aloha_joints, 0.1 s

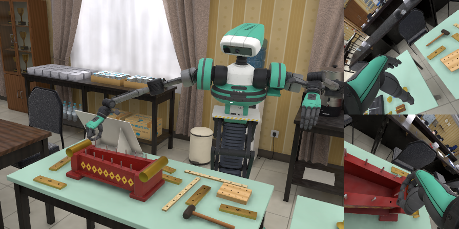R joints 0 71 5 56 78 -41 -6, 406 -749 185, 5 -2 -100, 86 -51 5, 0, tips 18 36 106, 19 53 107, 7 44 65, -10 42 58, -22 41 53. L joints 43 82 -22 123 80 -75 24, 437 300 414, -1 0 -100, -97 24 1, 96, tips 15 12 123, 21 -106 124, 4 -106 125, -13 -107 122, -28 -104 102. Torso joints 324. Base. Camera 1902 -36 867, -94 -18 -30, -20 98 4
[0.748, 1.437, -0.388, 2.154, 1.401, -1.301, 0.414, 1.00, 0.015, 0.012, 0.123, 0.021, -0.106, 0.124, 0.004, -0.106, 0.125, -0.013, -0.107, 0.122, -0.028, -0.104, 0.102, -0.003, 1.243, 0.093, 0.971, 1.354, -0.722, -0.101, 0.00, 0.018, 0.036, 0.106, 0.019, 0.053, 0.107, 0.007, 0.044, 0.065, -0.010, 0.042, 0.058, -0.022, 0.041, 0.053, 0.324, 0.000, 0.000, 0.000]

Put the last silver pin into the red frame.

[0.748, 1.436, -0.389, 2.154, 1.401, -1.301, 0.414, 1.00, 0.015, 0.012, 0.123, 0.021, -0.106, 0.124, 0.004, -0.106, 0.125, -0.013, -0.107, 0.122, -0.028, -0.104, 0.102, -0.086, 1.248, 0.139, 1.006, 1.354, -0.692, -0.077, 0.00, 0.018, 0.040, 0.104, 0.020, 0.049, 0.105, 0.007, 0.044, 0.065, -0.010, 0.043, 0.057, -0.021, 0.041, 0.053, 0.324, 0.000, 0.000, 0.000]
